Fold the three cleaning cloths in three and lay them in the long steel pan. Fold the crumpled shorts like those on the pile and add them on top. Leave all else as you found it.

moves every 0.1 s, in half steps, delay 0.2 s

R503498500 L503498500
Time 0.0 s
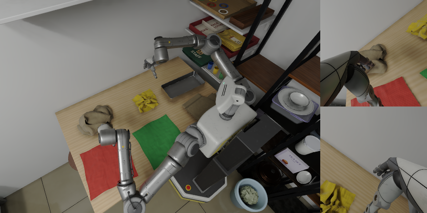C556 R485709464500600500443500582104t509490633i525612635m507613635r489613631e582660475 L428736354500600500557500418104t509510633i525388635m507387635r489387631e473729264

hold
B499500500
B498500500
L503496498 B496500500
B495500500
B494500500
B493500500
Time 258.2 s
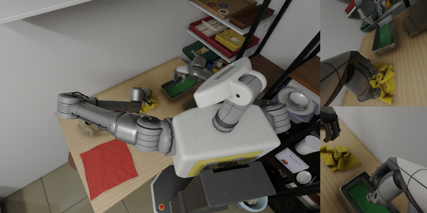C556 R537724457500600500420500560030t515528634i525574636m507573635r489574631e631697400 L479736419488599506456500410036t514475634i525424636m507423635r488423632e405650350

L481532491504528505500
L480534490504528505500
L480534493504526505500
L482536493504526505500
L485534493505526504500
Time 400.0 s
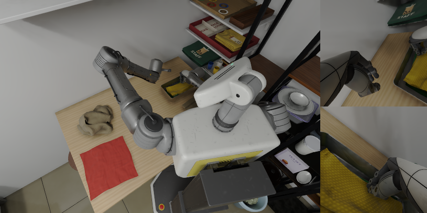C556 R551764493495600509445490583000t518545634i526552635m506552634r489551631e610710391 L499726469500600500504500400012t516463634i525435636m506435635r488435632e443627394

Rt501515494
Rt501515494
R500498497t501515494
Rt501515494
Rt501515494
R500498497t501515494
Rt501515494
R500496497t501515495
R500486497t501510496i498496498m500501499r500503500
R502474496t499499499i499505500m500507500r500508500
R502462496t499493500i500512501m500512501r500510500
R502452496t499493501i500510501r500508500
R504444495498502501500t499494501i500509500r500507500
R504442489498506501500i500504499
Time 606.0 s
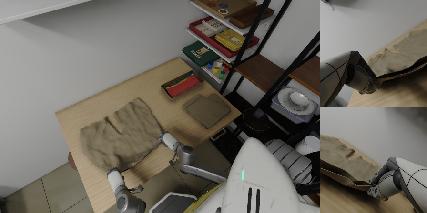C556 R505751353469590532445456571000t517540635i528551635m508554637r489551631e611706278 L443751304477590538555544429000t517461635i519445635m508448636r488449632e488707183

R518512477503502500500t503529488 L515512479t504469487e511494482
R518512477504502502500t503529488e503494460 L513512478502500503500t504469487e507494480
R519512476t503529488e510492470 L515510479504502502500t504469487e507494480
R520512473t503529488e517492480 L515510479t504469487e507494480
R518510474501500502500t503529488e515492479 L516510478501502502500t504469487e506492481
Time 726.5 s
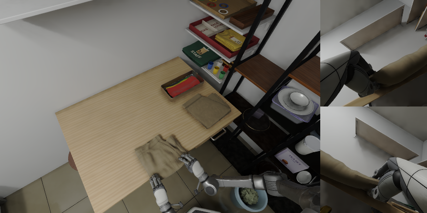C556 R538766330438542566476410535003t516538635i529556636m505559638r489552631e652728286 L497766302463542583524590465003t517462634i523443636m506444637r488447632e494729180

R500452503488500494500t504534485 L497452502490500493500t503469487
R495450506488500491500t504534485 L495450506488500491500t504469487
R493450510488500491500t504535485 L494450509488500491500t504469487
R493450510487500492500t504535485 L492448509487500492500t504469487
R494450512487500492500t504535485 L490450510487500492500t504469487
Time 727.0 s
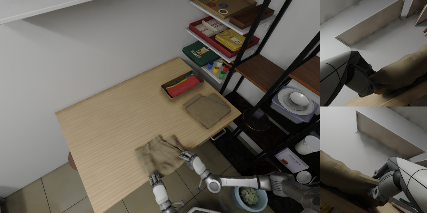C556 R538755331441554561470416545003t516538635i529555636m505559637r489550631e658727285 L496755303466553577530584456003t516463634i523443636m506444637r488447632e494728174

R493450510488500491500t504535485m501485493 L491450512487500489500t504469487
R491450512488500491500t504535485 L491450512487500489500t504469487
R492450513486502491500t504535485 L491450512487500492500t504469487
R491450514486502491500t504535484 L489452513487500492500t504469487
R491452514486500491500t505536484i491482492 L488452514486498491500t504469487
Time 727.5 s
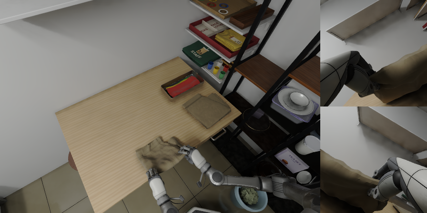C556 R536743334446565553463425555003t516537635i529555636m508558638r489550630e659728283 L494743306471565570537575445003t516463634i523444636m506444637r488447632e496729172

R491452514486500491500t505536484m497485492 L489452516486498491500t504468487
R492452516487500489500t505536484 L491452514486500491500t504468487
R490452517487500489500t505536484m499484492e475480558 L491452514486500491500t504468487
R489452516484500489500t505537484i492481491e472476560 L491452514484500489500t504468486i496522490
R489452516484500489500t505537484e470476557 L489452516486500491500t504468486
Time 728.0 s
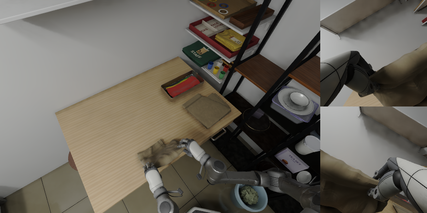C556 R533732338452576544457436564003t516537635i528555636m504557637r489549630e655726289 L491731310477576561543564436003t516463634i523444636m506444637r488447632e492727179

R491452514487500489500t505537484e469476553 L489452516486500491500t504468486
R491452514488500491500t505537484i493480491e466476552 L491452514486500491500t504468486i494520491m500514493
R491452514487500492500t505538484e465472550 L491452514486500491500t504467486
R492452516486502491500t505537484 L491452514487498492500t504467486
R492452516487500489500t505538484 L489450516487500492500t504466486i494520491
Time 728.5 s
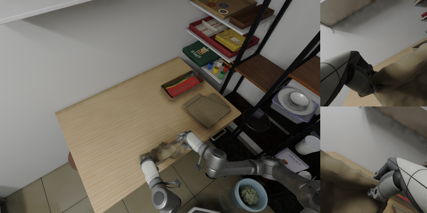C556 R530720342459585533452449571003t516536635i527555636m510557637r489549630e648720303 L488720314485585550548551429003t516463634i526446636m508445637r488447632e482722190

R491452514488500491500t505538484 L491450514487500492500t504466486
R491450514488500491500t505538484 L489450513487500492500t504466486
R491450514488500491500t505538484 L489452513487500492500t504465486
R491452514488500491500t505538484 L491452514487500492500t504465486e474462552
R491452514487500492500t505538483 L491452514487500492500t504465485e474460552
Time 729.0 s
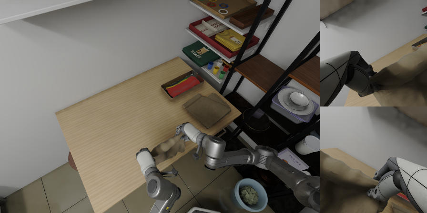C556 R528709346467591523448462577003t516536636i527554636m510556637r489549630e638713315 L486709317491591540552538423003t516464635i525446636m509445637r488447632e475715204

R491454514490500493500t505539483 L491454514490500493500t504465485
R491458512490500493500t505539483e469464535 L491458512491500494500t504465485
R494466509491500494500t505539483 L494466509492500496500t504465485
R496474505495500496500t505539483 L496474505495500496500t504465485
R500484503t505539483 L498484501t504465485
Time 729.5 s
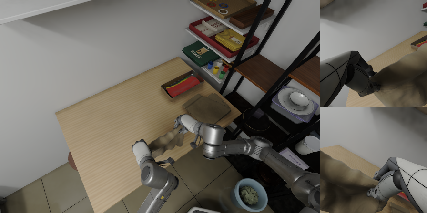C556 R525698350473595513446474580003t516536636i527554636m510556637r489549630e629704324 L483698321497595530554527420003t516464635i525446636m509445637r488447632e470706216

Rt505539483 L500492497499500498500t504465485
R503498498500500500500t505539483 Lt504465485
Rt505539483 Lt504465485
Rt505539483 Lt504465485
Rt505539483 Lt504465485
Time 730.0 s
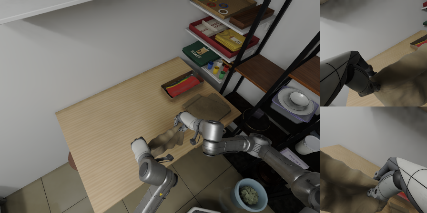C556 R525696350474596512446476580003t516536636i527554636m510556637r489549630e627701327 L483696322499596528555524420003t516464635i525446636m509445637r488447632e469704219

Rt505539483 Lt504465485
Rt505539483 Lt504465485
Rt505539483 Lt504465485
Rt505539483 Lt504465485
Rt505539483 Lt504465485
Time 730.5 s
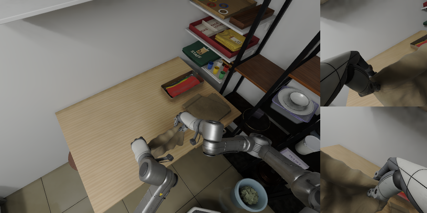C556 R525696350474596512446476580003t516536636i527554636m510556637r489549630e627701326 L483696322499596528555524420003t516464635i525446636m509445637r488447632e469704219

Rt505539483 Lt504465485
Rt505539483 Lt504465485
Rt505539483 Lt504465485
Rt505539483 Lt504465485
Rt505539483 Lt504465485
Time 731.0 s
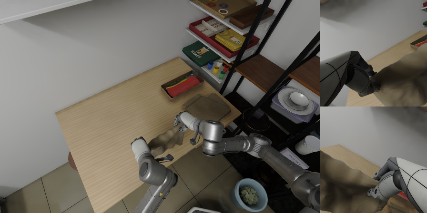C556 R525696350474596512446476580003t516536636i527554636m510556637r489549630e627701326 L483696322499596528555524420003t516464635i525446636m509445637r488447632e469704219

Rt505539483 Lt504465485
Rt505539483 Lt504465485
Rt505539483 Lt504465485
Rt505539483 Lt504465485
Rt505539483 Lt504465485
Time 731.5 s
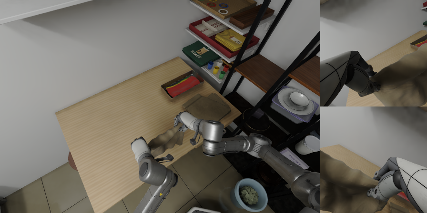C556 R525696350474596512446476580003t516536636i527554636m510556637r489549630e627701326 L483696322499596528555524420003t516464635i525446636m509445637r488447632e469704219

Rt505539483 Lt504465485
Rt505539483 Lt504465485
Rt505539483 Lt504465485
Rt505539483 Lt504465485
Rt505539483 Lt504465485
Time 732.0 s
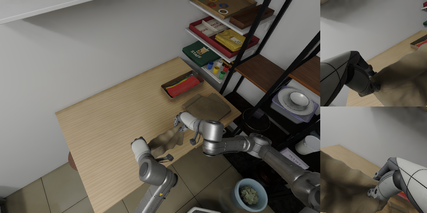C556 R525696350474596512446476580003t516536636i527554636m510556637r489549630e627701326 L483696322499596528555524420003t516464635i525446636m509445637r488447632e469704219

Rt505539483 Lt504465485
Rt505539483 Lt504465485
Rt505539483 Lt504465485
Rt505539483 Lt504465485
Rt505539483 Lt504465485
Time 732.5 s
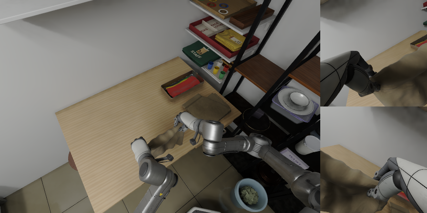C556 R525696350474596512446476580003t516536636i527554636m510556637r489549630e627701326 L483696322499596528555524420003t516464635i525446636m509445637r488447632e469704219

Rt505539483 Lt504465485 B501500499
Rt505539483 Lt504465485 B505499495
Rt505539483 Lt504465485 B514498487
Rt505539483 Lt504465485 B524496477
Rt505539483 Lt504465485 B533494468
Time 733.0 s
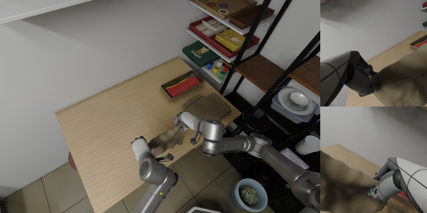C556 R526696351474596512447475581003t516536636i527554636m510556637r489549630e628701327 L484696323499596529554524419003t516464635i525446636m509445637r488447632e469704220

R500502507t505539483 Lt504465485 B539493461
Rt505539483 Lt504465485 B545492456
Rt505539483 Lt504465485 B549491452
Rt505539483 Lt504465485 B552490449
Rt505539483 Lt504465485 B552490449
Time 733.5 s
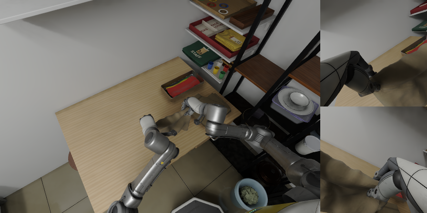C556 R538696378476596515457476587003t516536636i527554636m510556637r489549630e635701338 L492696355503596528543524413003t516464635i525446636m509445637r488447632e465704251

Rt505539483 Lt504465485 B550490451
Rt505539483 Lt504465485 B547491454
Rt505538483 Lt504465485 B542493459
Rt505538483 Lt504465485 B535494466
Rt505539483 Lt504465485 B526495474
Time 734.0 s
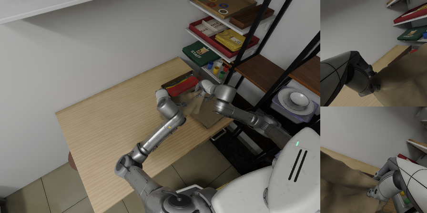C556 R561696409479596519473476593003t516536636i527554636m510556637r489549630e649701353 L512696395508596527527524407003t516464635i525446636m509445637r488447632e466704298

Rt505539483 Lt504465485 B517497483
Rt505538483 Lt504465485 B508499492
Rt505538483 Lt504465485
Rt505538483 Lt504465485
Rt505539484 Lt504465485
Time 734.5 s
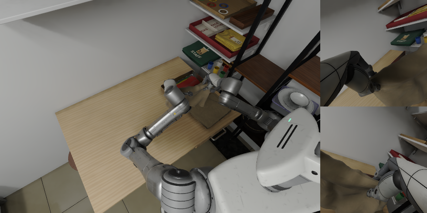C556 R571696420480596520480476595003t516536636i527554636m510556637r489549630e657701359 L521696410510596526520524405003t516464635i525446636m509445637r488447632e469704319

Rt505539484 Lt504465485
Rt505539483 Lt504465485
Rt505539483 Lt504465485
Rt505539483 L500496497t504465485
Rt505539483 Lt504465485
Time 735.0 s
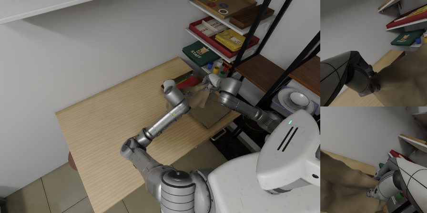C556 R571696420480596520480476595003t516536636i527554636m510557637r489549630e656701359 L521696409510596526520524405003t516464635i525446636m509445637r488447632e469704319

Rt505539483 Lt504465485
Rt505539483 Lt504465485
Rt505539483 Lt504465485
Rt505539483 Lt504465485
Rt505539483 Lt504465485
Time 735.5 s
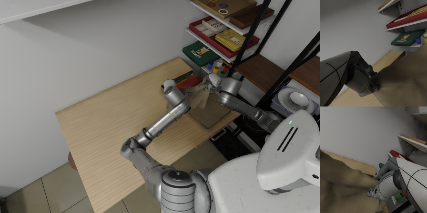C556 R571696420480596521480476595003t516536636i527554636m510557637r489549630e656701359 L521696409510596527520524405003t516464635i525446636m509445637r488447632e469704319

Rt505539483 Lt504465485
Rt505539483 Lt504465485
Rt505539483 Lt504465485
Rt505539483 Lt504465485
Rt505539483 Lt504465485
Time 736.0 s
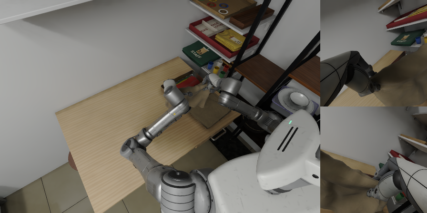C556 R571696420480596521480476595003t516536636i527554636m510557637r489549630e656701359 L521696409510596527520524405003t516464635i525446636m509445637r488447632e469704319

Rt505539483 Lt504465485
Rt505539483 Lt504465485
Rt505539483 Lt504465485
Rt505539483 Lt504465485
Rt505539483 Lt504465485
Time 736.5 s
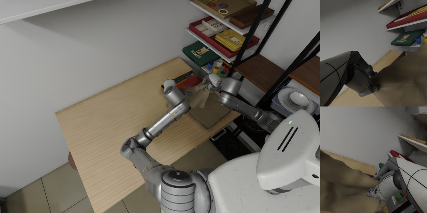C556 R571696420480596521480476595003t516536636i527554636m510557637r489549630e656701359 L521696409510596527520524405003t516464635i525446636m509445637r488447632e469704319

Rt505539483 Lt504465485
Rt505539483 Lt504465485
Rt505539483 Lt504465485
Rt505539483 Lt504465485
Rt505539483 Lt504465485
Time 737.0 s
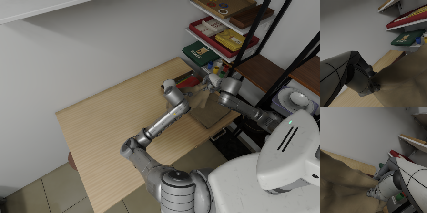C556 R571696420480596521480476595003t516536636i527554636m510557637r489549630e656701359 L521696409510596527520524405003t516464635i525446636m509445637r488447632e469704319

Rt505539483 Lt504465485
Rt505539483 Lt504465485
Rt505539483 Lt504465485
Rt505539483 Lt504465485
Rt505539483 Lt504465485
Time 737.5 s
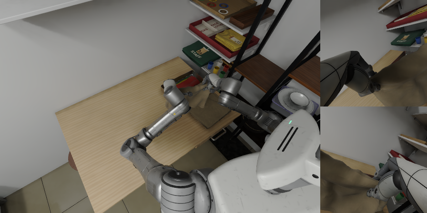C556 R571696420480596521480476595003t516536636i527554636m510557637r489549630e656701359 L521696409510596527520524405003t516464635i525446636m509445637r488447632e469704319

Rt505539483 Lt504465485
Rt505539483 Lt504465485
Rt505539483 Lt504465485
Rt505539483 Lt504465485
Rt505539483 Lt504465485
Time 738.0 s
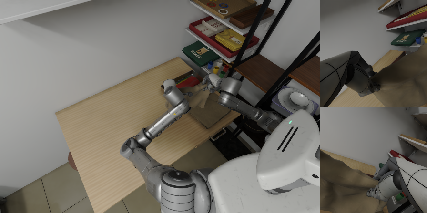C556 R571696420480596521480476595003t516536636i527554636m510557637r489549630e656701359 L521696409510596527520524405003t516464635i525446636m509445637r488447632e469704319

R501496502t505539483 L502496499t504465485
R504496509500498500500t505539483 L505496504500498500500t504465485
R509494518500494500500t505539483 L510494510500494500500t504465485
R512492526502492499500t505539483 L515492514500492500500t504465485
R514490532502492499500t505539483 L517490517500492500500t504465485
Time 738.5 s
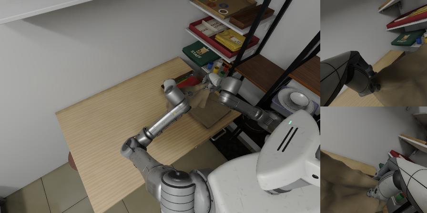C556 R571696421480596520479476595003t516536636i527554636m510557637r489549630e657701360 L521696410510596527522524405003t516464635i525446636m509445637r488447632e470703320

R517490537502492499500t505539483 L519490519502492499500t504465485
R517490540502490499500t505539483 L520492520502490499500t504465485
R516492538502490499500t505539483 L521492522500490500500t504465485
R516492538502490499500t505539483 L523492521501490502500t504465485
R514494539502490499500t505539483 L523492521503490500500t504465485
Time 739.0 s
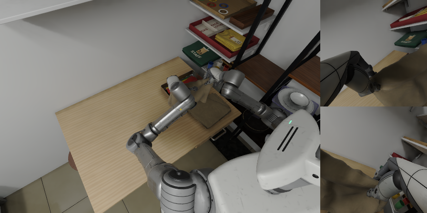C556 R575694431480596519471475592003t516536636i527554636m510557637r489549630e661697362 L526694416508596527530524408003t516464635i525446636m509445637r488447632e476702326

R514494539502490499500t505539483 L521494519502488499500t504465485
R516492538502490499500t505539483 L521494519502488499500t504465485
R516494538502488499500t505539483 L523496518502490499500t504465485
R516496538502488499500t505539483 L523496518502490499500t504465485
R514496539502490499500t505539483 L523496521502490499500t504465485
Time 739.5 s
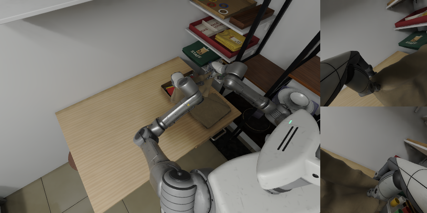C556 R579693442480596518462475589003t516536636i527554636m510557637r489549630e664691365 L532693422505596529539525411003t516464635i525446636m509445637r488447632e485700332

R514496539502490499500t505539483 L524496519502488499500t504465485
R514496539502488499500t505539483 L523498518502488499500t504465485
R514496539503488498500t505539483 L526498518502488499500t504465485e530486520
R514496537503488498500t505539483 L526498518502488499500t504465485e524480522
R513500538502488496500t505539483 L526498518502488496500t504465485e516472525
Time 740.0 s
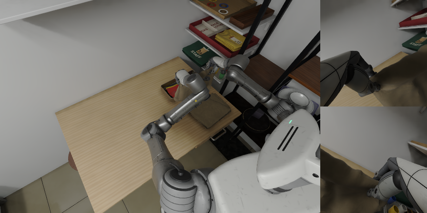C556 R582693453479596516452475584003t516536636i527554636m510557637r489549630e665685368 L538693428503595530548525416003t516464635i525446636m509445637r488447632e494698338

R513500538504488495500t505539483 L525500517502488496500t504465485e515472524
R513502538505488496500t505539483 L526502518503488498500t504465485
R512500536503490498500t505539483 L526502518502488499500t504465485
R513502535503490498500t505539483 L525502517502488499500t504465485
R511500529503490498500t505539483 L521502512502490499500t504465485
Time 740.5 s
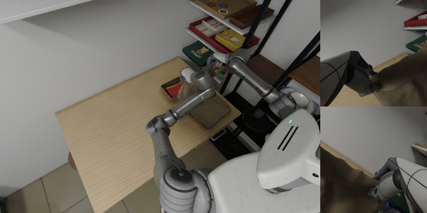C556 R586694464480597516442475578003t516536636i527554636m510557637r489549630e665679371 L546694434502595532557525422003t516464635i525446636m509445637r488447632e500693343

R508500521503492498500t505539483 L514500509503492498500t504465485
R504498512503496498500t505539483 L509498506t504465485
Rt505539483 Lt504465485
R498496497t505539483 Lt504465485
Rt505539483 Lt504465485
